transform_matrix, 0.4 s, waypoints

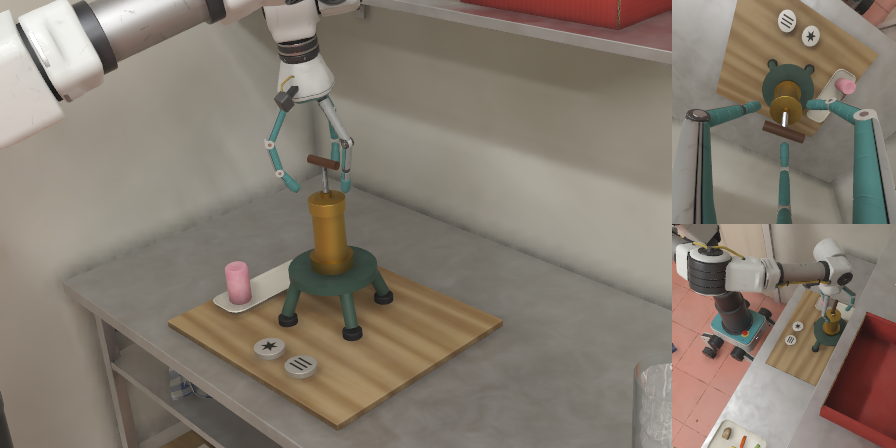R 614 -35 253, 13 1 -99, 0 100 1, 81, tips 0 -46 199, 41 22 199, -41 25 200. Camera -252 -1180 873, 55 71 -44, 77 -64 -8
matrix: -0.991 -0.005 0.132 0.614 -0.003 1.000 0.010 -0.035 -0.132 0.009 -0.991 0.253; gripper: 0.081; thumb: 0.000 -0.046 0.199; index: 0.041 0.022 0.199; middle: -0.041 0.025 0.200

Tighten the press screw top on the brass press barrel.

matrix: -0.862 -0.277 0.425 0.562 -0.255 0.961 0.108 -0.049 -0.439 -0.015 -0.899 0.333; gripper: 0.110; thumb: 0.000 -0.061 0.199; index: 0.053 0.031 0.199; middle: -0.053 0.031 0.200
